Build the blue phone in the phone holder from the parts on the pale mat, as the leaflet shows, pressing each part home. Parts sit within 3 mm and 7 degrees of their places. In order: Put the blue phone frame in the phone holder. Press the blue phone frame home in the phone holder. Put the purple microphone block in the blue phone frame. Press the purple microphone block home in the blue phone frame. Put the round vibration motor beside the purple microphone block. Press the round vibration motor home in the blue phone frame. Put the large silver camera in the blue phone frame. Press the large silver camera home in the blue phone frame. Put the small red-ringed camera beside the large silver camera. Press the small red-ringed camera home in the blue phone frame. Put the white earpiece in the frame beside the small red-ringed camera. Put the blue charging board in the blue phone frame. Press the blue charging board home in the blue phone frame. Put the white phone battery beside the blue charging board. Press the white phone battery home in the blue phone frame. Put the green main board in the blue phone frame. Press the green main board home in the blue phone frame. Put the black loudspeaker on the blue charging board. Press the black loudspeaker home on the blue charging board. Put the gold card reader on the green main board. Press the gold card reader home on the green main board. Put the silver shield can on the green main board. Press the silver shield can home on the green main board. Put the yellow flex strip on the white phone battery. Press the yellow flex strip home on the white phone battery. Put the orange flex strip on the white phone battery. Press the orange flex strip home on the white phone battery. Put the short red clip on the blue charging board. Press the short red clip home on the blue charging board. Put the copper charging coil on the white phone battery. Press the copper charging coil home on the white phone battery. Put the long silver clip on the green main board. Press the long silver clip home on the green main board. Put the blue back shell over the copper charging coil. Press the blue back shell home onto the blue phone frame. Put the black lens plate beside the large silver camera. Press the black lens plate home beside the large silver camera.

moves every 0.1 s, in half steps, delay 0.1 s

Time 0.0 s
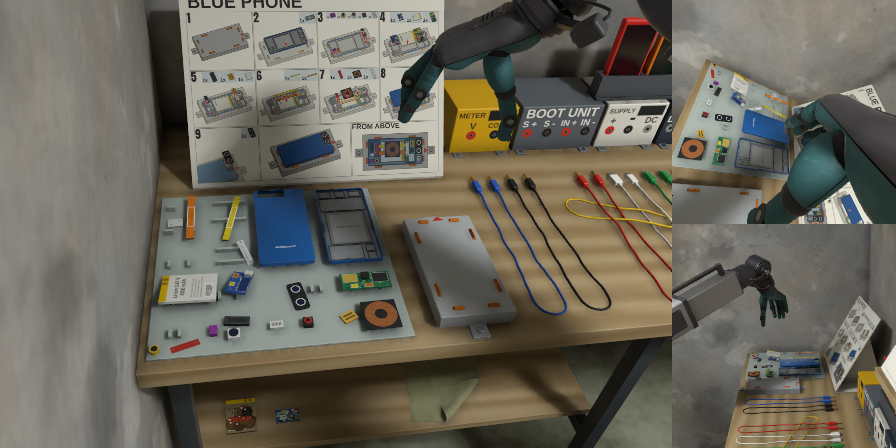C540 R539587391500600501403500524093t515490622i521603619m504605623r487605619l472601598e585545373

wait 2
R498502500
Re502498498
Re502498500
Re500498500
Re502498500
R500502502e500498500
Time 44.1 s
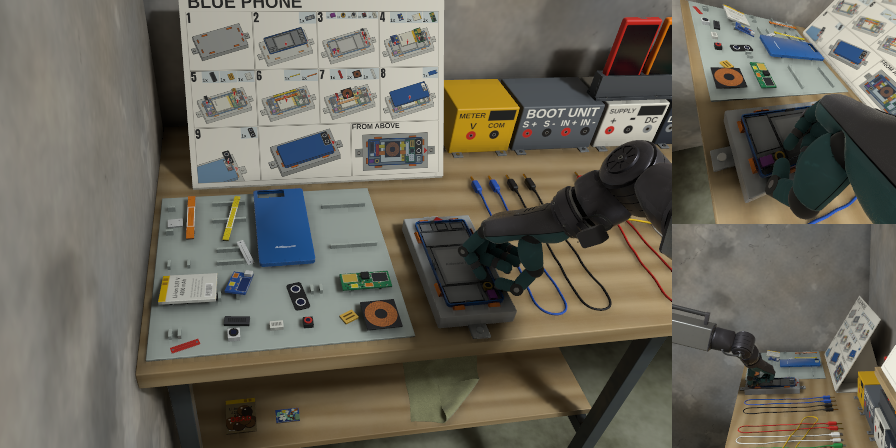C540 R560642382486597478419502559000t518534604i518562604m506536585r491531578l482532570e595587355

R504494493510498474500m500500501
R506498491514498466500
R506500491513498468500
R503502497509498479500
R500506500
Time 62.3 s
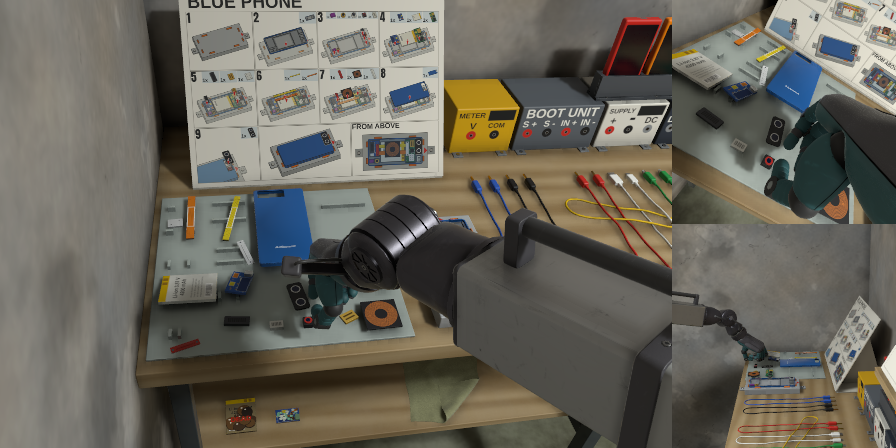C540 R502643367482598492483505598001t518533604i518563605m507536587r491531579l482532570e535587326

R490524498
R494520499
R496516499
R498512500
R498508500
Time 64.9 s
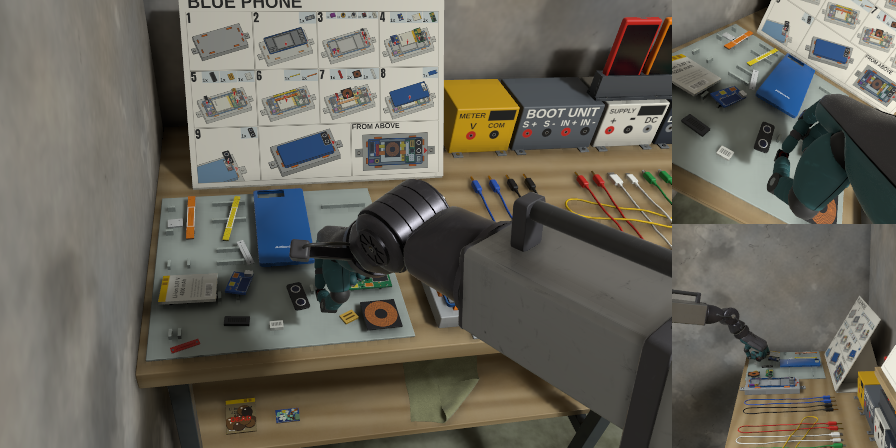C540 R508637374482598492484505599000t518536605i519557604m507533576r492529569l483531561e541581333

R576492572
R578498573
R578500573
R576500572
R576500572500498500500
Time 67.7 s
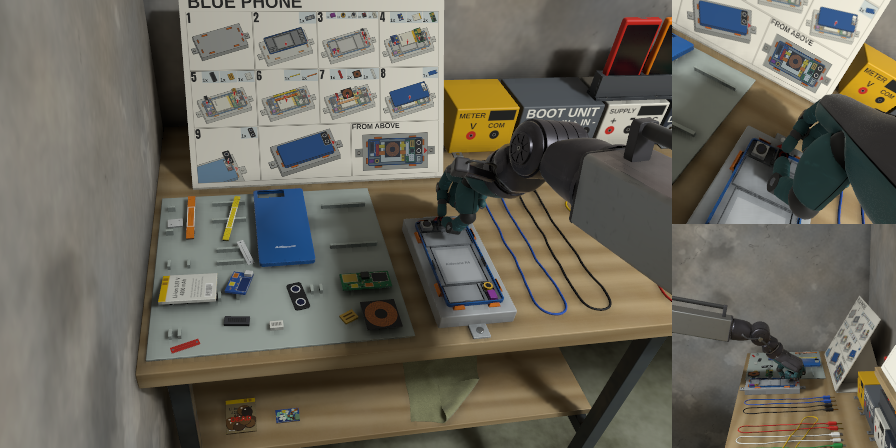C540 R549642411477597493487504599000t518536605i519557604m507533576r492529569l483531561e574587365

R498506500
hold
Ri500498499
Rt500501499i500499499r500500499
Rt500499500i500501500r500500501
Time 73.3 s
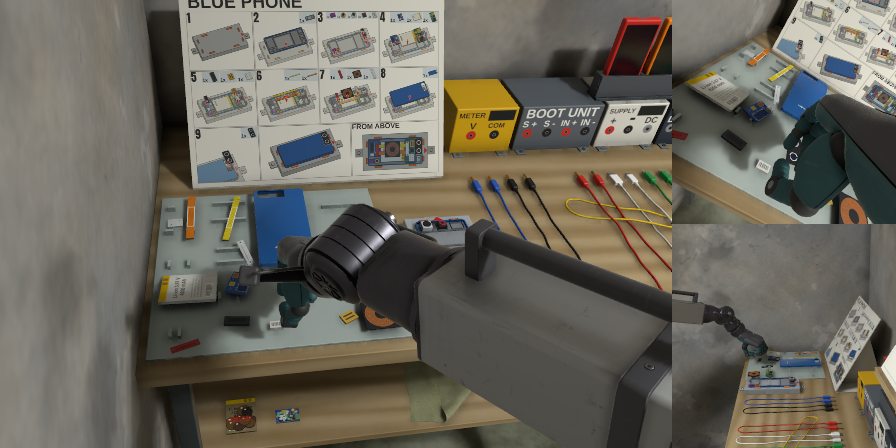C540 R493640366481598499483498599000t518534604i518562604m506536587r491532578l482532570e527586323

hold
hold
hold
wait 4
R498512500
R494524499
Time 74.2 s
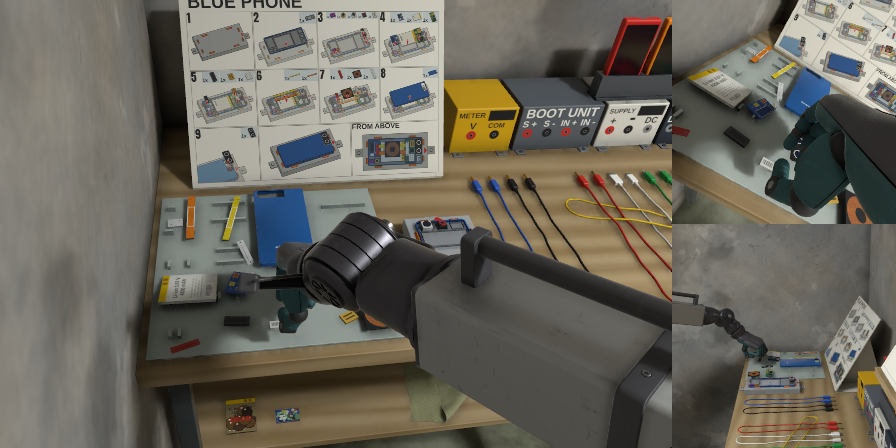C540 R493642366481598499483498599000t518534604i518562604m506536587r491532578l482532570e527587323

R492528500500502500500
R492526500
R496522499
R498516500
R500510500
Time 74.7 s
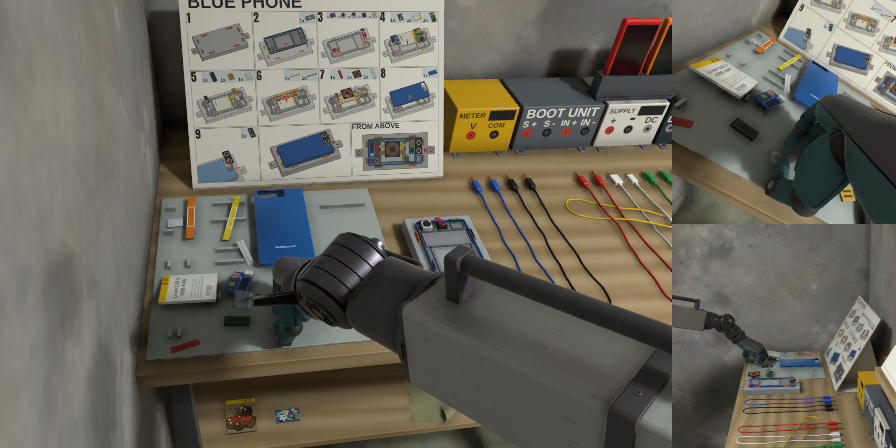C540 R491648365481598499484498599000t518534604i518562604m506536587r491532578l482532570e526593323

R500508500
hold
hold
Ri500499500
Rt500503499i501496499
Ri501496499
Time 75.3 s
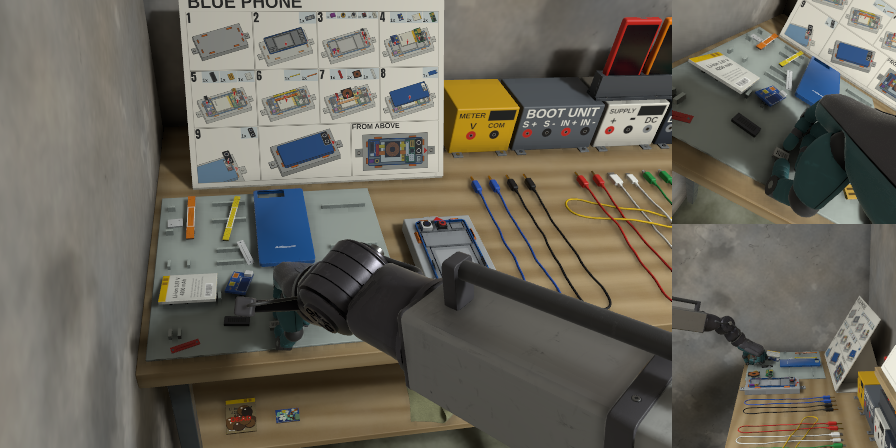C540 R492649365481598499484498599000t518535604i519560604m506536587r491532578l482532570e526593323

Rt500504500i501496499
Rt500502500i500498500
Rt500500499i500498499m500500499r500499498
Rt500501498m500498496r501499496l501499497
Rt500502498i500496498l501499496
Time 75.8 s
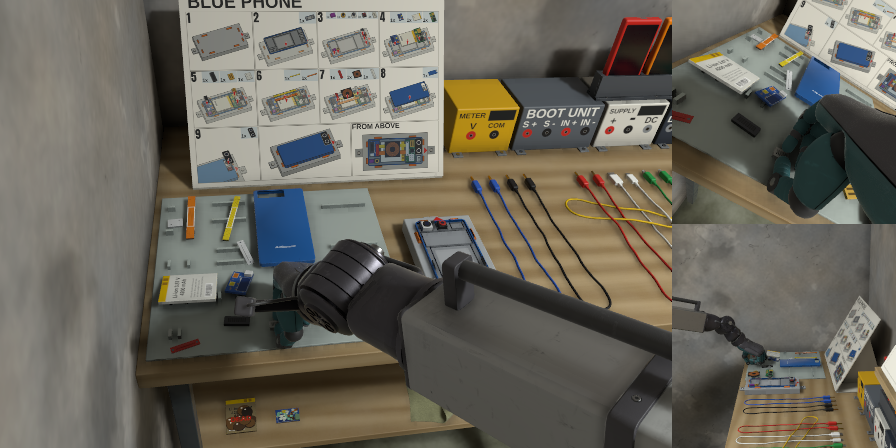C540 R492649365481598499484498599000t518536604i519558604m506536586r491531578l482532570e526593323

Rt500503499i500497499m500498496r500499496
Rm500498496r500499496l501499496
Rm500498496r500499496
R498500502m500499496r500499496l501500497
R498492502r500499496
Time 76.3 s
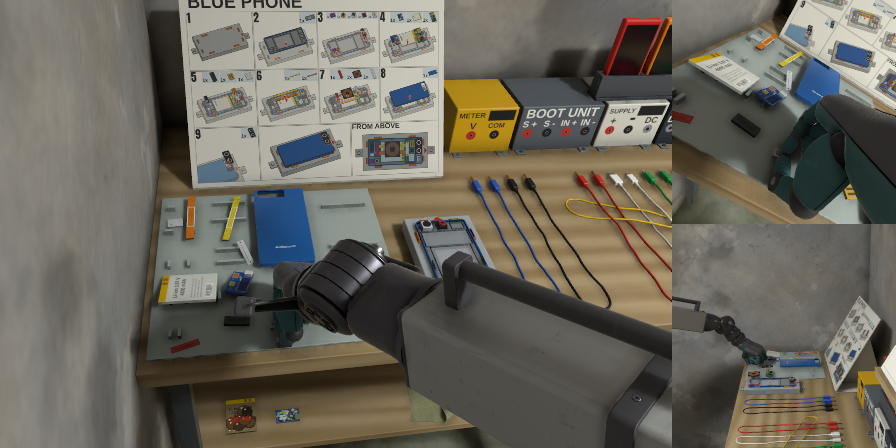C540 R492649365481598499484498599000t517537604i519557603m506533579r492530571l483531563e526593323

R500480502
R512458509t501503498i501497498m500500498r500500497
R528444521
R553448538
R572462555
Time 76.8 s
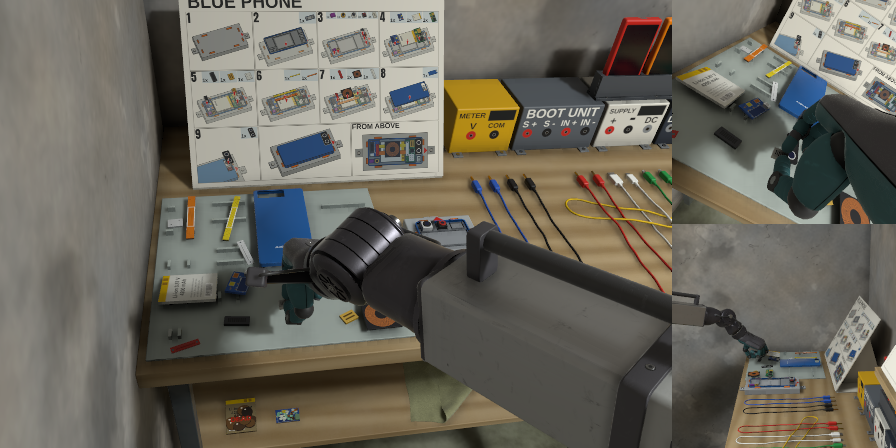C540 R498639370481598499484498599000t518537604i520557603m507533576r492529569l483531561e531584326

R583480561
R588492565
R590498565
R588500567
R586500566
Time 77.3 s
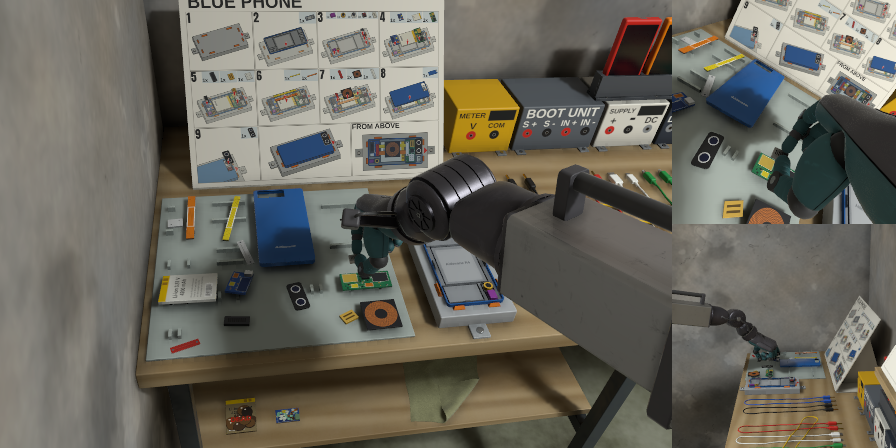C540 R521636387480598499484498599000t518537604i520557603m507533576r492529569l483531561e551582340

R588500565
R588500565
R588500565
R584500564
R581500561
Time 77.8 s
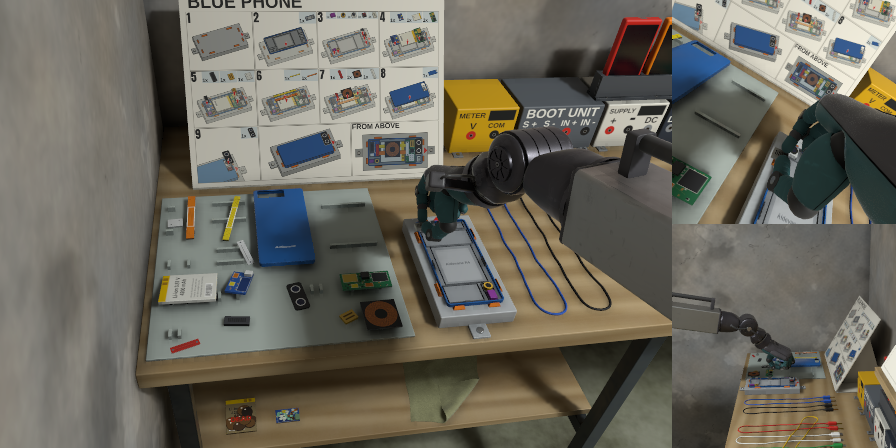C540 R544636404480598499484498599000t518537604i520557603m507533576r492529569l483531561e570582356

R565506547
R548512533
R523518517
R507518506
R498510500
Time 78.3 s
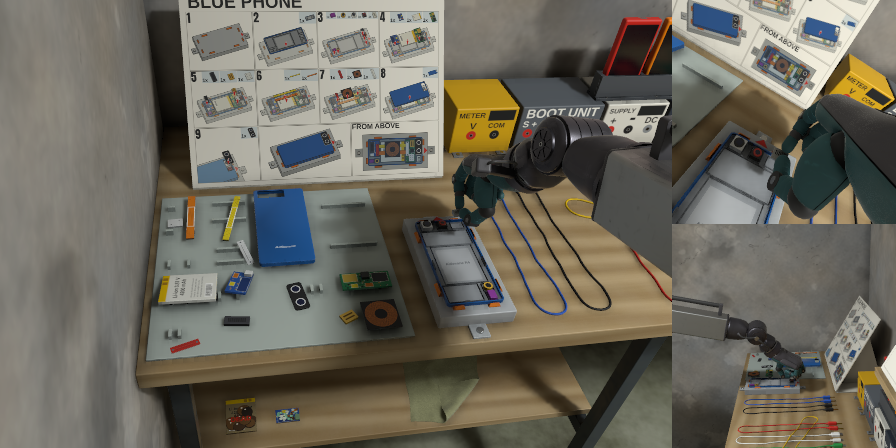C540 R555639412481598499484498599000t518537604i520557603m507533576r492529569l483531561e579585363

R498502500
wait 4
R496498499
hold
R496500499
hold
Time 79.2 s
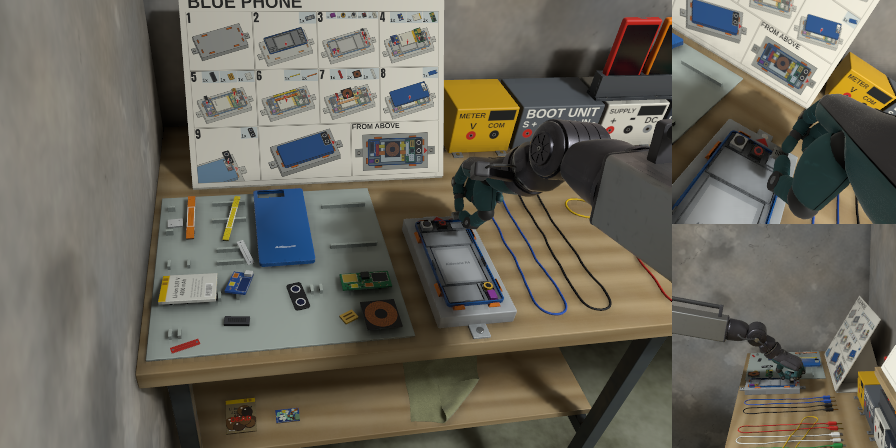C540 R555640412481598499484498599000t518537604i520557603m507533576r492529569l483531561e579585363

hold
hold
R500504500498498508500
R502510500497498516500
R506512501494498517500
R506512501494498517500t499504498i500497499m500500499r500500498
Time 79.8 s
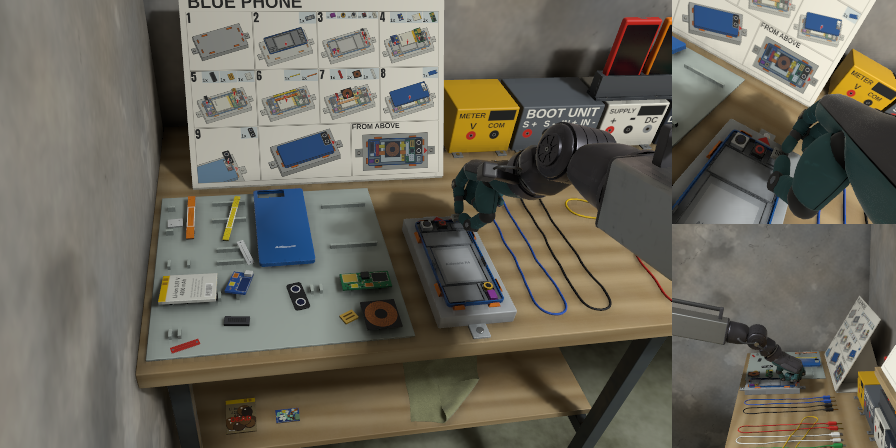C540 R555641412474597497484499599000t518537604i520557603m507533576r492529569l483531561e581587364

R502510500
R500510500
R498508500
R498506500
R497502497
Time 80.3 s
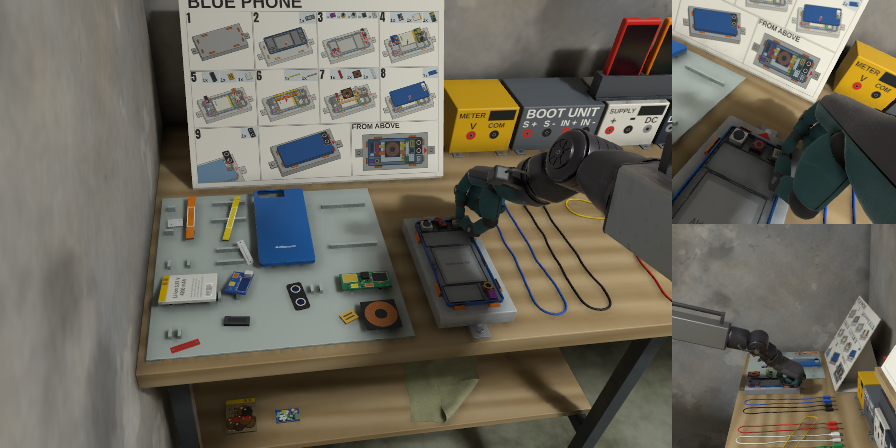C540 R556643413468595495483500599000t517538604i519557604m507533575r492529569l483531561e585590365

R497502497
R498502500
R502502502
R500502502
R498502500
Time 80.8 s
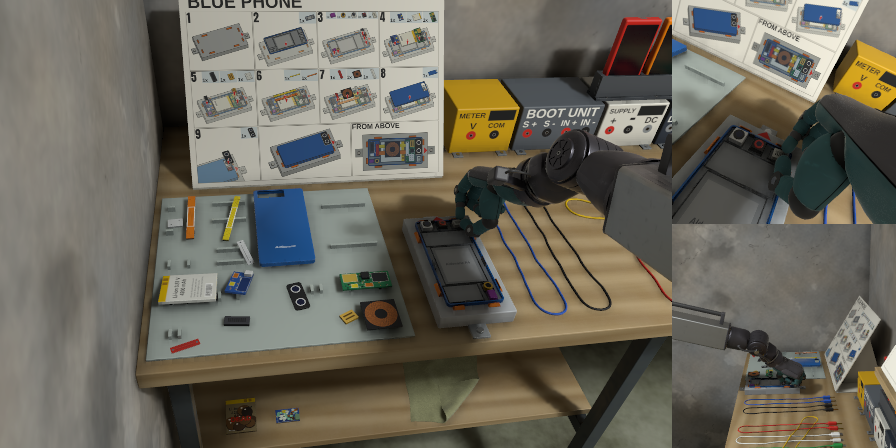C540 R556643413468595495483500599000t517538604i519557604m507533575r492529569l483531561e585590365

hold
Rt500503498i500498499
R498500500t500501500i500499500r500500499l501500500
Rt500499500i500501500r500500501l501500500
Rr499500500l500500501
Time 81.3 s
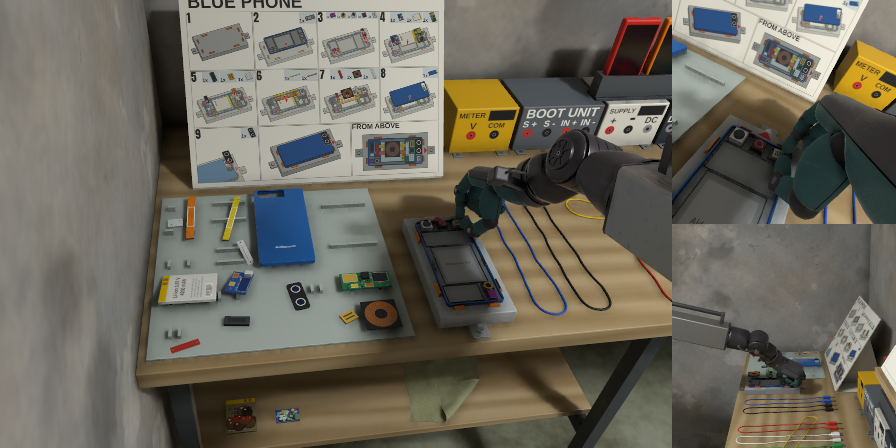C540 R556643413468595495483500599000t517537604i519557604m507533575r492529569l483531561e585590365

Rt500498500r500500499l499500500
Ri500502501r500500499
Rt500498500i499503501
Rt500499500l501500500
hold
Ri500501500m500501505r500501503l500500502
Rm500500505
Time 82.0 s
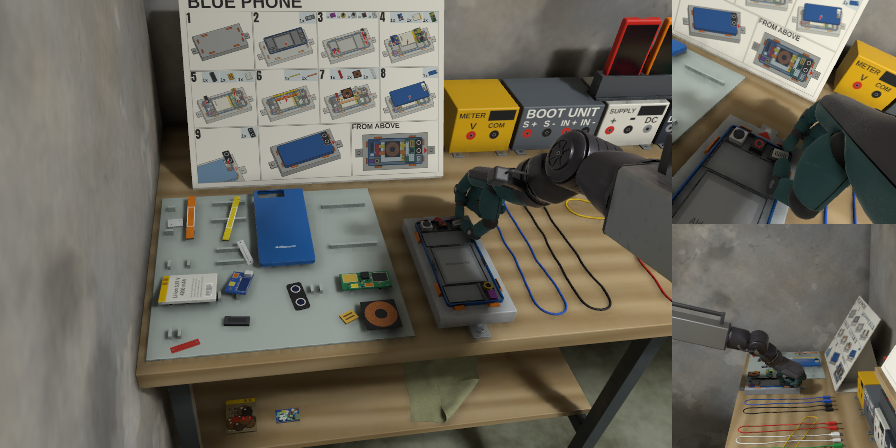C540 R556644413468595495483500599000t517535604i519560605m507533575r492529569l483531561e585590365

Rm500501504r500501503l500500502
Rm500501503r500500503l500501504
Rm500501503r499500504l500501506
R498494500m500501503r499501504l500501506
R498490500t500499500i500501500m500501503l500501502
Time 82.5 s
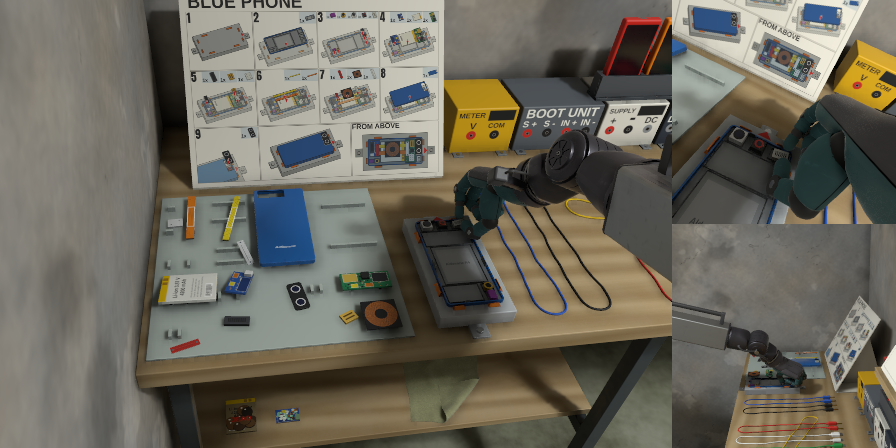C540 R556643413468595495483500599000t517535604i519561605m507534583r491531576l482532568e585590365

Rm500501503r500501501l500501502
Rm500501503r500500501l500501502
R498498500m500501502
hold
R498502498l500500501
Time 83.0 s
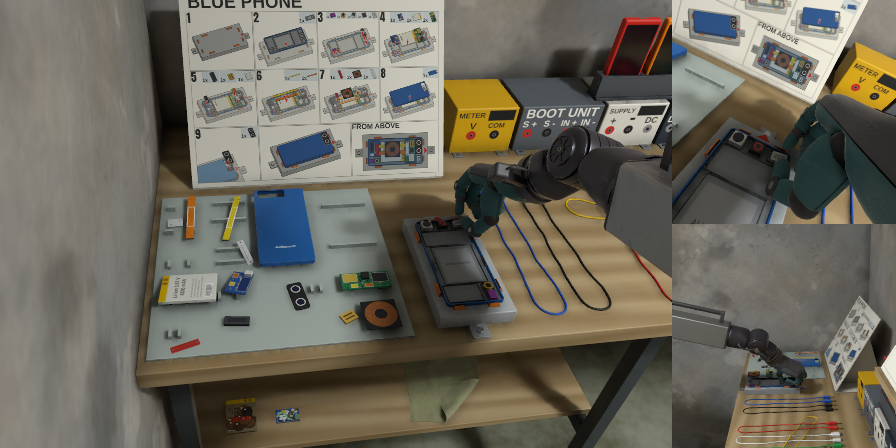C540 R556642413468595495483500599000t517534604i519562605m507536586r491531578l482533570e585589365

R498508498
R498508500
hold
R498502500
Rt500503500i500497499
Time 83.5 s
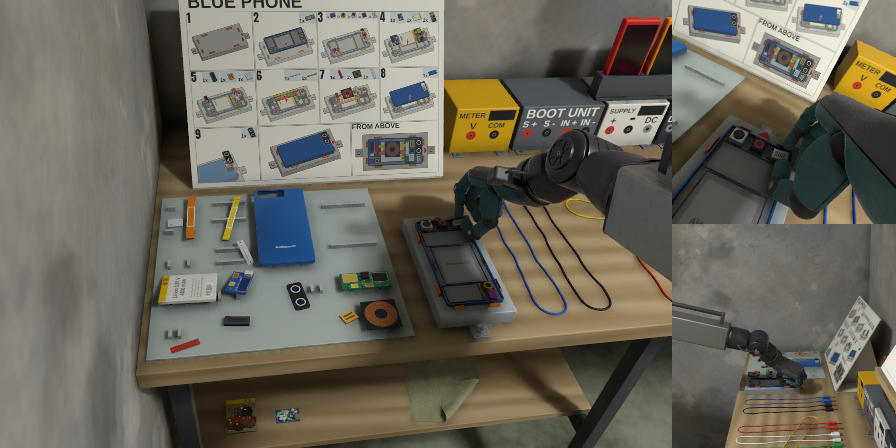C540 R556644413468595495483500599000t517534604i519562605m507536586r491531579l482532570e585590365

Rt500505500i500495499
R498498500i500499500
hold
Rt501499499i501497498r500500498
Rt501501498i501494497m500499496r500499496l501499497
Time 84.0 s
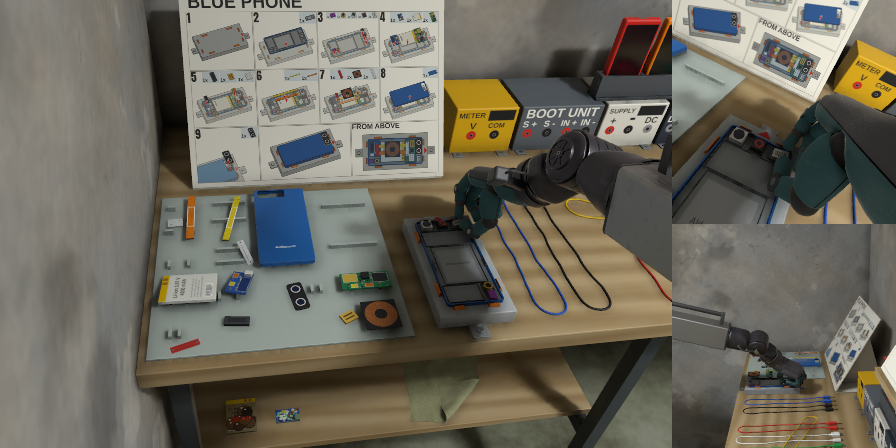C540 R556644413468595495483500599000t517537604i518562605m507536586r491531578l482532570e585590365

Rm500498496l502499496
Rt500503499m500498496r500499496
Rt500504499i501497499m500498496r500499496l501499496
Rm500498496r500499496l501499496
Rt500504498m500499496r500499496l501499496
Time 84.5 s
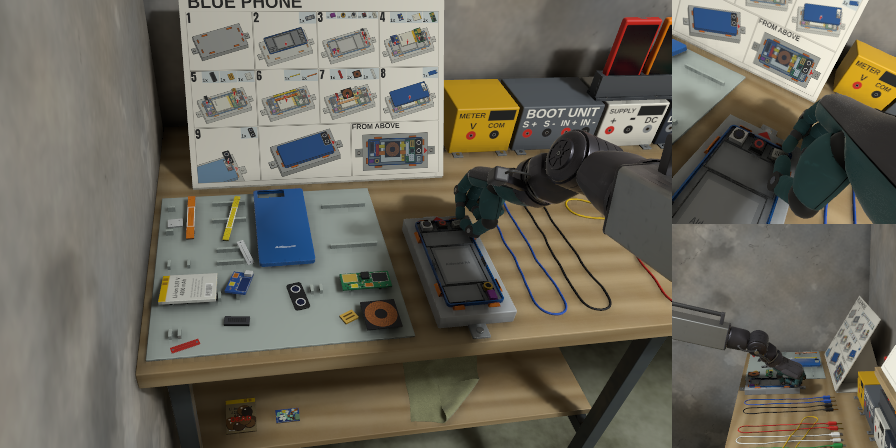C540 R556644413468595495483500599000t518538604i520557603m507533580r492530573l483531564e585590365

Rm500499496r500499496l501500497
Rt500502499i500498499m500500497r500499496
Rm500501499r500500497l500501501
Rm500501501r500501499
R496500499l500501503
R495502497
